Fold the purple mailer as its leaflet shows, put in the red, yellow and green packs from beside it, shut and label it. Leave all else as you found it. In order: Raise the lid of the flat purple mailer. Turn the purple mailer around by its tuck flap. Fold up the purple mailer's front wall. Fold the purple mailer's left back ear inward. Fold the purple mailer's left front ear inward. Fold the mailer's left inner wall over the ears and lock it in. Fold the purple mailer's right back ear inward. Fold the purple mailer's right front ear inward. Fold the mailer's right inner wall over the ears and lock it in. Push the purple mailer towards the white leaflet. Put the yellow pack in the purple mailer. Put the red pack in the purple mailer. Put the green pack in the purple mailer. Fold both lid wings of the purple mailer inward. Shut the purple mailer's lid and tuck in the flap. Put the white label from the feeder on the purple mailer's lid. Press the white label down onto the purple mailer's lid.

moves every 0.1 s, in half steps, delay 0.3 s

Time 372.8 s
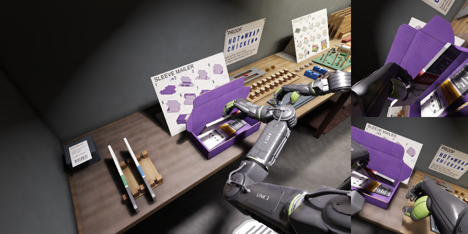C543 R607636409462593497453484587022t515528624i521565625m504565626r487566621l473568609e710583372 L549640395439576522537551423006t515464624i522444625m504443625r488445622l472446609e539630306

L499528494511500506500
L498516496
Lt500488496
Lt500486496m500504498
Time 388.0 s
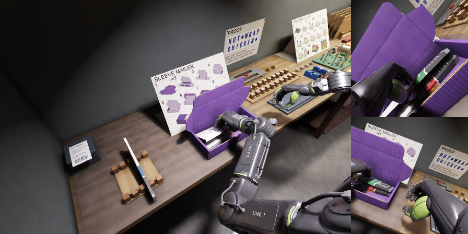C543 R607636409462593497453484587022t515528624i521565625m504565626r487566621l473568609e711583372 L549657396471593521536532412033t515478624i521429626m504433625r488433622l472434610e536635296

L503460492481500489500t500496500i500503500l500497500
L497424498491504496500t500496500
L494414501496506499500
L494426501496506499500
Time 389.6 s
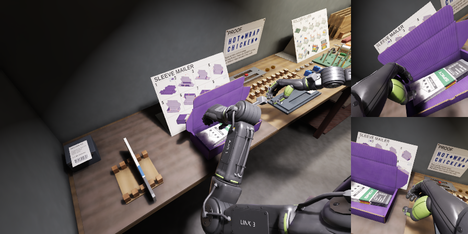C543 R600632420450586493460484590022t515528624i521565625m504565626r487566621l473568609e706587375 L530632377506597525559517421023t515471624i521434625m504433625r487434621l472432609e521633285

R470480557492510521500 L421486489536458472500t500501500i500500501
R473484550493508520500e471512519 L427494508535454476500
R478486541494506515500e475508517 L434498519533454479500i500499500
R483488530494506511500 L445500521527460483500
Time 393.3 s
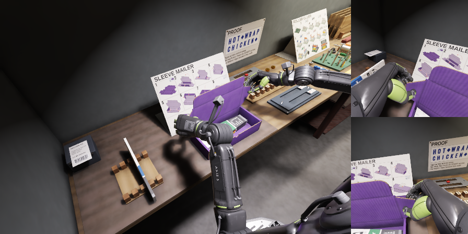C543 R580629433428569498485487598017t515530624i521563625m504562625r487564621l473565609e688607379 L505630382503569572598514483017t515470624i521438626m504437625r487436621l472434609e532640277

R499498494500510500500t500504500i500495500m500495500l500495500 L505498496500492500500t500497501i500506500m500500499r500505500l500506500
R498498486500524500500t500504500i500495500m500500499l500495500 L512498497500484500500t500497501i500506500r500505500l500506500e501496518
R498498476500546500500t500499500i500495500m500501499l500495500 L522500497500470500500t500496500i500505500m500498500r500505500l500505500e500492534
R497498470500558500500i500495500m500500499l500496500e425564477 L533500499500460500500t500494499r501505500e514490552
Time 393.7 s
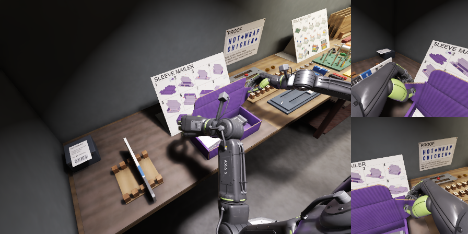C543 R580629433428569510501487599007t515535624i521558625m504557626r487562621l473559609e686612376 L506630382492569572599513498008t515466624i521444626m504442626r487443622l472441609e533639280

R494498468500562500500t501504499i500499499m500497499e407560478 L541500505503458500500r501505499l500503500e538494560
R484498464500564500500t502514496i500496498m500495499r501497499e388556477 L545502506506472502500t500492497i499508497m500502499
R475498457502560501500t503520493i499493496m500494498r501495499e379546475 L543508502511488506500t501487495i499514495m500504498
R470502450505544504500t504518493i499491496m500493497r501494498e403532473 L534516490516498509500t502483493i498518493m500505498
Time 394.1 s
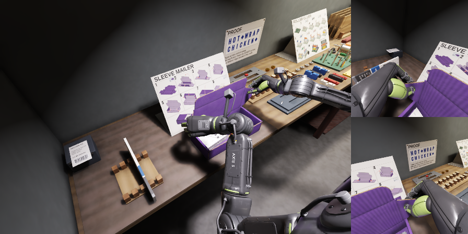C543 R581629429436569533534487593006t514535625i521553626m504559626r487567622l472553609e672624372 L511630381476569568597513521003t515461625i521446627m504440626r487446622l472446609e536638289

R469506447510528507500i499489495m501491496e437524471 L533524479517502510500t501485494r500502499
R482516447516510512500t505511496i499485494r500498500e485524467 L530528473517504510500t499486494i498519493
R498528449522500514500t503510496e526522465 L524532471517504510500t498487495
R512536454524496515500i499486495m500496498 L520536473517504510500
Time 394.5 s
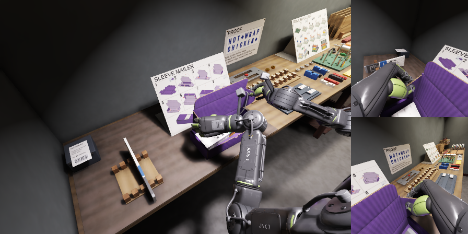C543 R578629423451568555565487575000t513544622i521556626m504559626r487564621l473553609e656630368 L517631382466562570594515532000t517458623i522443628m504444624r488450621l472448609e540639289

R516540457525496516500m500499499r500499500 L516538472517504510500t497487495
R518546461524496515500t499511495i499482493 L515540473517504510500
R519548467521496513500i499481492r500499500 L511538478516504509500
R511534478512496507500 L507522488511504506500
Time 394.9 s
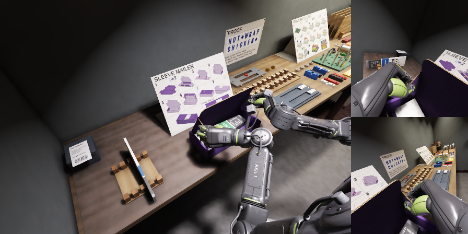C543 R579635414447551568571482568000t517543623i521559627m504554624r488562621l473553609e661636358 L522637375461547579592519534000t518458624i522442628m504445623r488451620l472448609e541643275

hold
Rt497510496i497484494m500497499r500499500 L503498502
hold
Rt498508497i498488496m500498500
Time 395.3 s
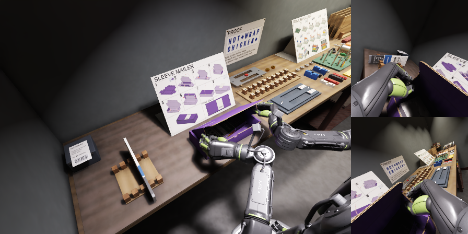C543 R583641410444536574573479566000t518543623i523558626m504555624r488561621l473553609e667637354 L523643371459537584591521535000t517458624i522443627m504445623r488451620l472448609e541643269

R498504493t500503499i500496499m500499500
R502502494498496499500t500499500i501501500m500501500r500502500l500501500
R511498488498490496500t500496500i501502499m500503499r500504500l500504500
R525494479497482490500t500494500i501504499m500505499r500506500l500506500
R543486475497472480500t499481501i500516499m500516500r500513500l500519500e584460524 L506500499t498487494i498520492
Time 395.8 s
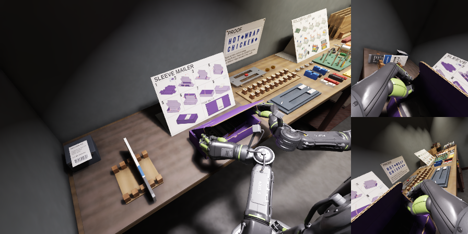C543 R583641409443536574572479566000t518543623i523560627m504556625r488560621l473553609e667637354 L523643371459537584591521535000t517458624i522443627m504445623r488451620l472448609e541643269

R555478479495462469500t498470502i498522499m500522501r500520501l500525501
R550472502489460457500t498467501i498527499m500525501r500526501l498529499
R540468527486462448500i498517499m500517500r500518500l500519498
R532466541486462445500t499489500i499508500m500512500l501509498
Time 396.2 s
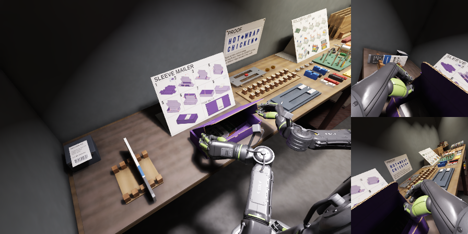C543 R589639405437544563558473577024t517530624i524571626m504567625r488571621l472567610e684628358 L523642371460536584591521535000t517458624i523444627m504445623r488451620l472448609e541643269

R528466546485460449500t499496500l502503499
R522466554483450470500l501502499
R513466559480442490500l500502499
R502472554476452502500e537396517
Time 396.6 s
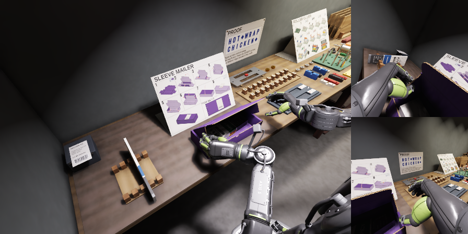C543 R598634410444573539521467592073t515503625i521592625m504590625r487592622l473591608e698607371 L523642371459536584591521535000t517459624i523445627m504445623r488451620l472448609e541643269

R490480544474464505500l499502500
R480488537474470505500
R468494533468476503500
R456500530462482502500
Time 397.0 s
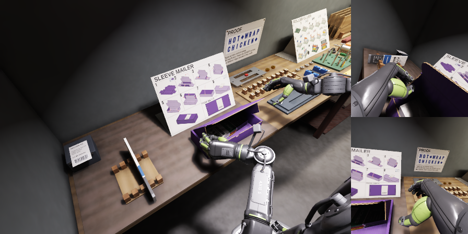C543 R600628420442581510486479597075t515502625i521592626m504592625r487593622l473593608e706588375 L523642371459536584591521535000t517459624i523444627m504445623r488451620l472448609e541643269

R448504526457482498500
R438508527450480498500e409532550
R425508524444478499500
R404508502447480498500
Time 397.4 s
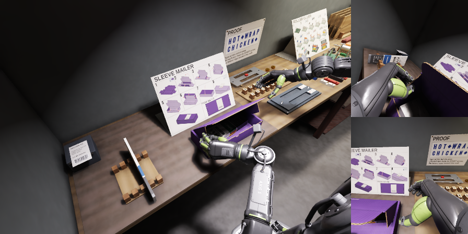C543 R592627427441577475467505594075t515502625i521592626m504592625r487593622l472594607e696587384 L523642371459536584591521535000t517459624i523445627m504445623r488451620l472448609e541643269

R387506479455488497500
R379506458466498495500
R379506445475504494500
R382508441480504493500e402504505
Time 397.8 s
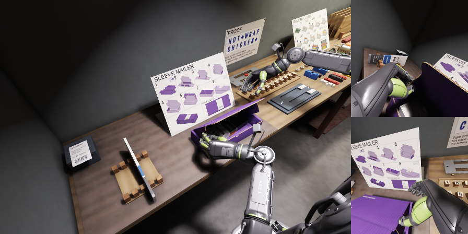C543 R574628429449560438453541578075t515502625i521592626m504592625r487593622l472594607e669594394 L523642371459536584591521535000t517459623i523444627m504445623r488451620l472448609e541643269

R388512443482504494500e404502499
R412526450485506497500
R442542457490504497500 Lt499487495i496519492
R469548467492502497500
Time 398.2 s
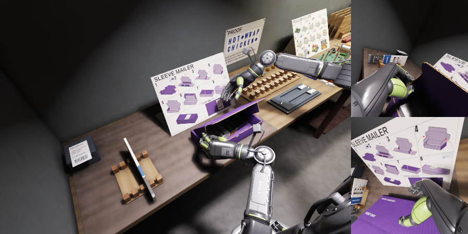C543 R548630417451549428456557569075t515502625i521592626m504592625r487593622l472594607e647595395 L523642371460536584591521535000t517459624i523445627m504445623r488451620l472448609e541643269

R483546473496502499500
R495540479497502500500
R504532481 Lt499487495i503519492
R506518489
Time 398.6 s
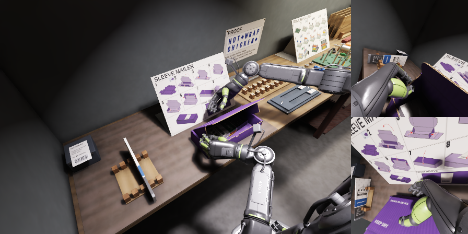C543 R536639409451544425459564565075t515502625i521592626m504592625r487593622l472594607e639600392 L523642371460536584591521535000t516459623i516446626m504445623r488451620l472448609e541643269

hold
Lt494485494i495516493
Rt496501500
Lt495487495i494512495
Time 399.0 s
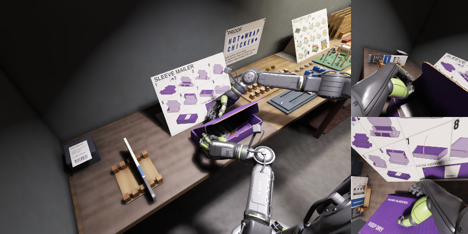C543 R536644406450543425459565565075t518501625i521592626m504592625r487593622l472594607e640603391 L523643371460537584591521535000t520460624i526447626m504445623r488451620l472448609e541643269

Rt495501500 L500496500t499495499i499505499
L500494497t501502500i502500500m500499500r500499500l500499500
Rt494501499 L501492486498506503500t502504500i503498500m500497500r500497500l500497500
L504488471494514505500t501505500i502496499m500494500r500494500l500495500
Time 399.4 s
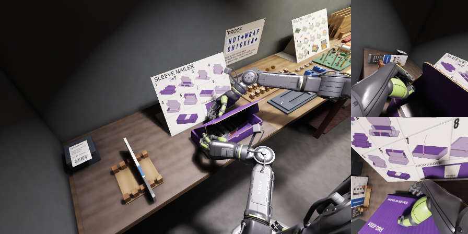C543 R536644406450543425460565565075t518502625i521592626m504592625r487593622l472594607e640603391 L523643371460537584592520535000t518460624i523446627m504445623r488451620l472448609e541643269

Rt494502499 L516480452482526507500t498509499i501485498m500491501r500489500l500488500
L525472436472536511500t496510499i498486498e442480427
Rt494501500 L533460445460536518500t496506500i496492499m500496501r500490501e443478453
Rt494501500 L539448467452532522500t498501500i496499500r500493501l500495500e460484498
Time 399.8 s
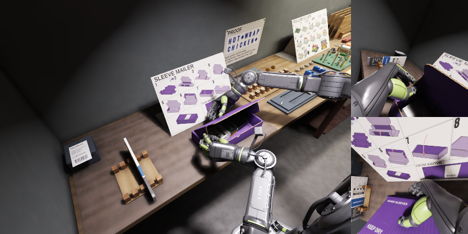C543 R536645406450543425460565564075t516501624i521592626m504592625r487593622l472594607e640603391 L525640366468541585594525523012t519467624i526442626m504439624r488445620l472442609e536642261

L544442488449532525500m500499501e475492534
L552442501452534532500i499501500e484496555
L567444524466538540500e491498573
Rt494501500 L578448550482542544500e494494582
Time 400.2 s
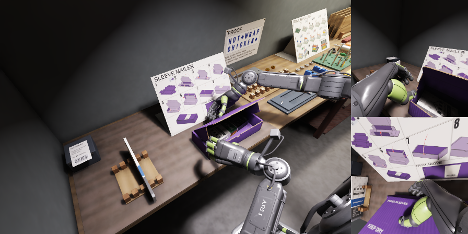C543 R536644406450543425460565565075t515502624i521592626m504592625r487593622l472594607e639603391 L533631357481565574590541488023t516473624i522434625m504435625r488435621l473433609e527639258

L585454567493544547500e494488585
L584454574497544548500e493482584
Rt494501500 L576460566501540543500e491478573
L561468552501534533500e489478559
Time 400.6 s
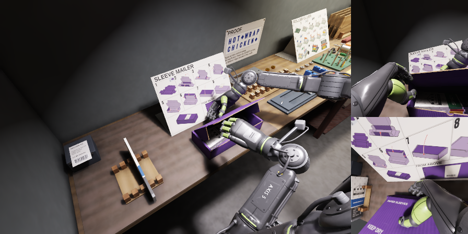C543 R536644406450543425460565564075t515502624i521592626m504592625r487593622l472594607e639603391 L549620366479571568565562455023t516472624i522434625m504435625r488434621l473433609e526637275

L535480530501520518500e492484534
L513492509
L501498498
hold
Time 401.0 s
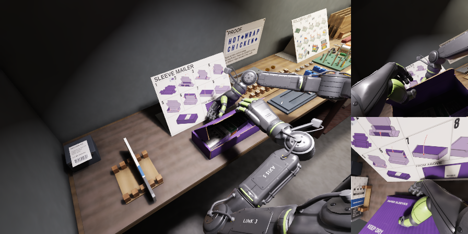C543 R536644406450543425460565564075t515502625i521592626m504592625r487593622l472594607e639603391 L562613378479566572536574443023t516472624i522434625m504435625r488434621l473433609e524633288

L498500499
L497508515502502501500
L495520531505502504500
Rt494501499 L488528533
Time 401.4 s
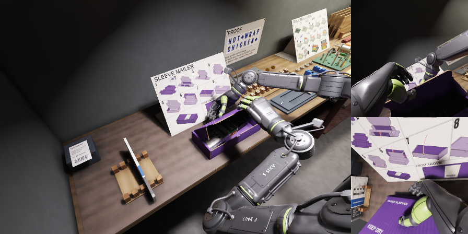C543 R536644406450543425460565565075t515502625i521592626m504592625r487593622l472594607e640603391 L562614379479565573536574443023t516472624i522434625m504435625r488434621l473433609e524633288

L485532527
L489520514
L498506503
hold
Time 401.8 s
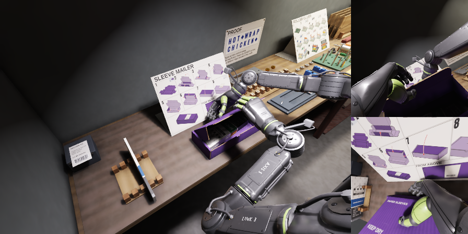C543 R536644406450543425460565565075t515502624i521592626m504592625r487593622l472594607e640603391 L560618385479563574534576445023t516472624i522434625m504435625r488434621l473433609e523633288

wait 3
L504498498
L504496498
hold
Rt493501500
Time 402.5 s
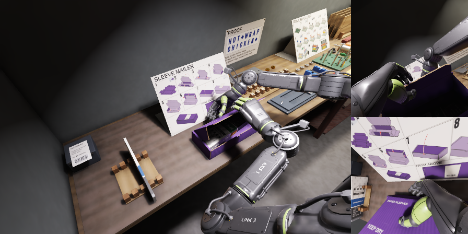C543 R536644406450543425460565565075t515502624i521592626m504592625r487593622l472594607e640603391 L559620386479563574534576445023t516472624i522434625m504435625r488434621l473433609e523633287

hold
Lt499497500i499504500m500505500r500504500l500505500
hold
Lt500497500i500504500m500505500r500504500l500506500
Lt500497500i500504500m500505500r500504500l500506500
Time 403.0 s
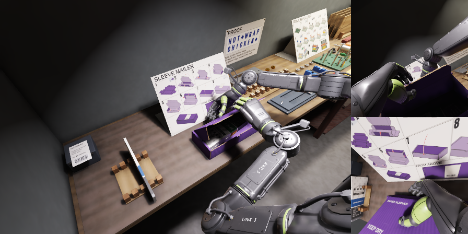C543 R536644406450543425460565565075t515502625i521592626m504592625r487593622l472594607e640603391 L560620386479563574534576445021t515472624i521435625m504436625r488435621l473434609e523633288

Li500504500m500505500r500504500l500506500
Lt500497501i500504500m500505500r500504500l500506500
Lt500497501i500504500m500505500r500504500l500505500
Lt500496500i500504500m500505500r500504500
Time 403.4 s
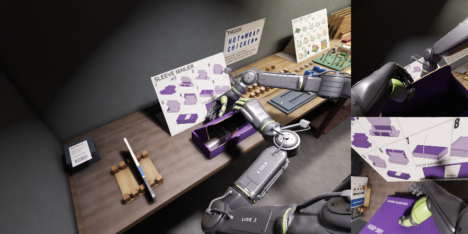C543 R536644406450543425460565565075t515502625i521592626m504592625r487593622l472594607e640603391 L560620386479563574534576445012t515468624i521440625m504442625r488440621l472441610e523633288

Lt500494500i500505500m500504500r500504500
Lt500494500i500505500m500501500r500504500
Rt494501499 Lt500499499i500502500m500502499r500506500l500503500
Lt501492497i500503498m501504498r500506500l500504500
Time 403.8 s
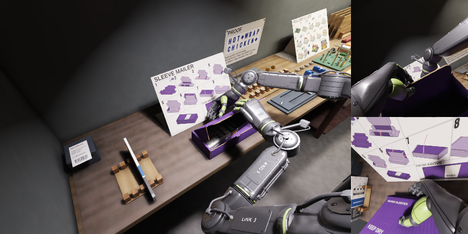C543 R536644406450543425460565565075t515502625i521592626m504592625r487593622l472594607e640603391 L560620386479563574534576445002t515464625i521446625m504448626r488446621l472447610e523633288

Lt502483493i499507496m501506497r500502499
Rt495501500 Lt502476490i499509495m501507496r501503498l501502499
R504500498 L501500498502500501500i499508497m500506497r501504498l501502499
L502504494517500510500r501503499e491500488
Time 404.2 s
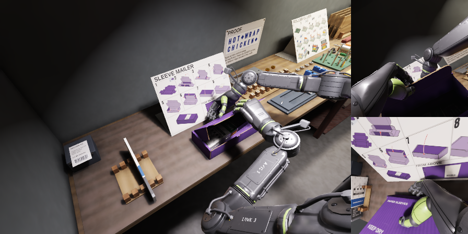C543 R536645406450543425460565565075t514502624i521592626m504592625r487593622l472594607e640603391 L560620386479564574534576445000t515463624i521449624m504449625r487450622l472449610e523633288

L503508492534500518500i500508497
L504514491542500524500
L506516489545500526500e497504483
Rt496501499 L504518491547500527500e497500498
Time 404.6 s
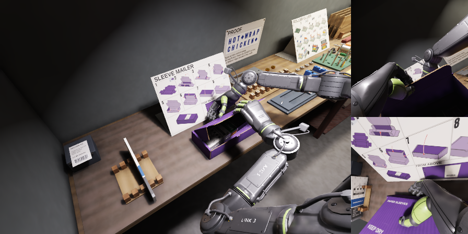C543 R536645406450543425460565565074t514502625i521592626m504592625r487593622l472594607e640603391 L560621386475552581528585454000t515462624i520448625m504449625r488449622l472448610e522633285

L503518492547500527500t502479491l502504498e501498508
L503524492547500527500e509500519
Rt497500500 L503530492547500527500e519500529
L502534494539500521500t501480492i499512495r500504498l503506498
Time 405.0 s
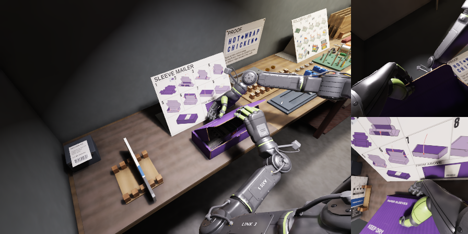C543 R536645406450544425460565565074t514503624i521592626m504592625r487593622l472594607e640603391 L561623384468517593508599485000t516461624i521447625m504449625r488449622l472446610e522634283

Rt499499500 L501532496529500514500
Rt501499500 L498536499515500506500
Rt503499500 L492536504
Rl499498501 L487538511501498498500t500482493i498514494m501508496
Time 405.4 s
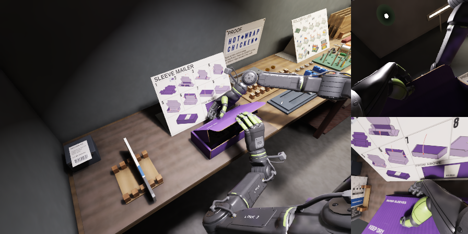C543 R537645406450544425459564565074t511503624i521592626m504592625r487593622l473595607e640603391 L562628383468486594491599512000t516461623i522446626m504449626r487449622l473445610e525634288

Rt502500500r500499500l498496502 L483540517t501482492i498513495m501508496r501504498l500504498
L481530519
Rl497493503
Rr500498500 L486508512
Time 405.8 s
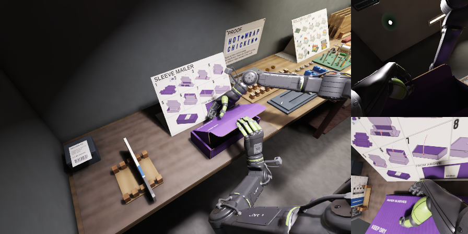C543 R537645406450544425458563565075t514502624i521592626m504592625r488594621l474598606e639603390 L563634383469482593490598516000t517457622i522445626m504446627r487447623l473445610e529635290

Rr500498500l496493503
Rl496493503 Lt501482492i499512495r501506498l500502500
hold
hold
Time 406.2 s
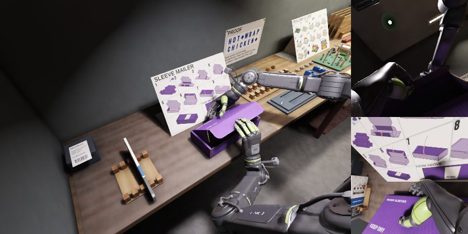C543 R536645407450544425458563565074t514502624i521592626m504592625r488593621l474595607e639603391 L562636384468482593489598515000t516459623i521446626m504446627r487446623l473447609e530635291

Rl497494502
Rr500501500 Lt501485495i499508497m500508497r501505498
Rl496494502 L492508504495500494500t500495498i499503499m500503499r500502499l500501500
L492510504490500493500t500501500i500499500m500499500r500499500l500499500
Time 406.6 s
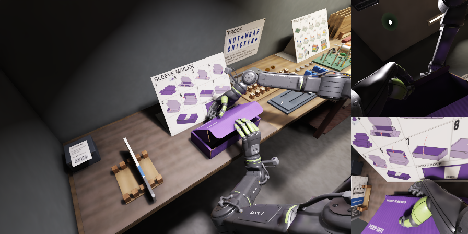C543 R536645407450544425458563565074t514502624i521592626m504592625r488592621l473594608e639603391 L562636384468482593490598516000t516459623i522446625m504445627r487445623l473447610e530635291

Rl496496501 L493510502489498492500t500503500i500497500m501497500r500497500l500496500
Rl496497501 L494510501489498492500t500504500i500495500m500496500r500496500l500497500
L494512501489500492500t500513500i500487500m500490499r500489499l500481500
L494512501488500493500t499511501i500487499m500489499r500490498l500484499
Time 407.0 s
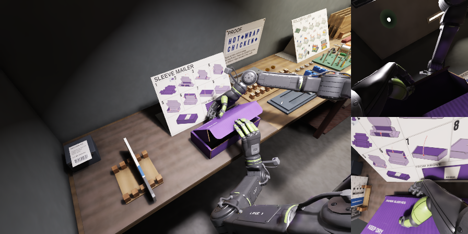C543 R536645407450544425458563565074t515502624i521592626m504592625r488593621l473592608e639603391 L561637384468487594493599511004t516461623i522444626m504442628r487442623l473445610e530635289

L494510501490500493500i499490499m500490498r501492498
Rl496498500 L494510501490500493500i499495499m500497497r502496498l499499499
L494510501489500492500i499499499m500501497r501500498
R500498493500502497500l496499500 L496510499484498491500i499502499m500504498l499502500
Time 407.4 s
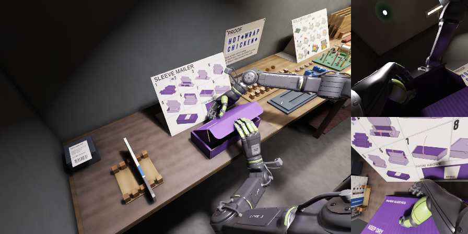C543 R537645407450544425458564565074t515502624i521592626m504592625r488593621l472592608e640603391 L561640384467495594497600504030t515473624i522429625m504427627r487428622l473428609e529636287

R503498490506500499500 L496514499472498484500i499504500m500506499
R505498486510500503500 L496518499459498475500i499505500m500507499r500506500l500502500
R508498486513500502500l496500500 L494518501451500469500i500505500m500509499r500507500l500501500
R509500484516500502500l496499500 L493518502447500468500m500511500r500508500e487502473
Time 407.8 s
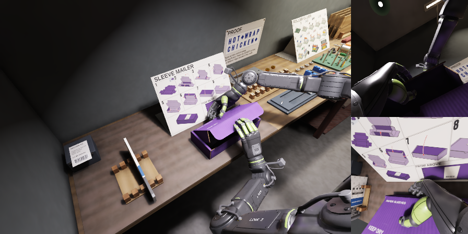C543 R537645406451546426458562566074t515502624i521592626m504592625r488593621l472592608e640603391 L562641384467509594504600492033t515473624i521427624m504425624r488426620l472430609e528637284

R511500486516500502500l496498500 L492512504448500469500i501502501m499509500e490500483
R509500487513500502500 L493508502453500470500m499507500r499504501e494500491
R507498490 L496504502470500480500m499502501
Lr499499502
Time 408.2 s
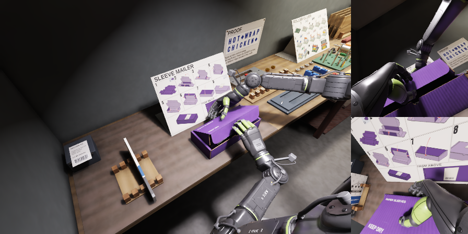C543 R538646405450553431454552572074t515502624i521592626m504592625r488593621l471594608e645604391 L562645383473547584525588459025t515473624i521432625m504435623r488434619l472430609e527638277

Lm500498502r499497502
Rl497497500 Li500498501m500496502r500495502
Rt500499501l497497500 Lm501495502r500494502
Rl497497500 Li500498500m501495502
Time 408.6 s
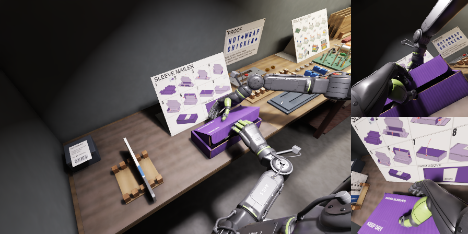C543 R539646404450554432453549574074t515502624i521592626m504592625r488593621l471594608e647604391 L562646383477560577531579448022t515473624i521434625m504438624r488437620l472430609e526638277

R502498494501502498500l497497500 L496504502i500498500m500495502r499494502
R503500490510502500500t499499500l498497500e509492504 L497510500m500494502r499494502
R503502485516500502500t499502500i500498500m500499500l501500500 L498518499i500500499r499494502
R506504482520498503500t498510500i499495500m500497500l502501500 L498522499i500501500m500494501r499494502
